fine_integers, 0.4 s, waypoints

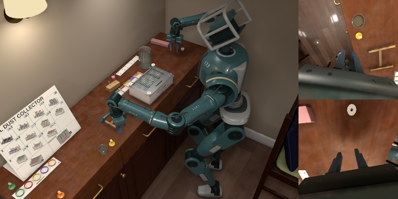R 346 -443 68, 1 3 -100, -98 18 0, 37. L 538 413 153, 0 0 -100, 58 -81 0, 20. Base. Camera 169 1394 1359, 15 -70 -70, -99 -17 -4
34630,-44277,6782,-19970,23958,249,3728,53789,41317,15348,-29895,-9611,-40,1959,0,0,0

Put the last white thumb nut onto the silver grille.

29405,-54237,3683,-20223,24051,-46,3728,53774,41322,15330,-29888,-9607,-44,1959,0,1,0
